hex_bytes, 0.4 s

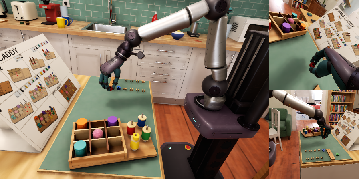R -75 375 622, 0 100 0, -82 0 -58, 13, tips 15 32 125, 24 60 126, 6 61 125, -10 41 57, -22 41 51. Base. Camera 1310, 5 52 85, 100 -10 0

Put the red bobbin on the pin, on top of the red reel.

CB78F86FD8018157EEFFF80081F7FD7F37DA7F68067E67FE7F98117F0800800800800800800
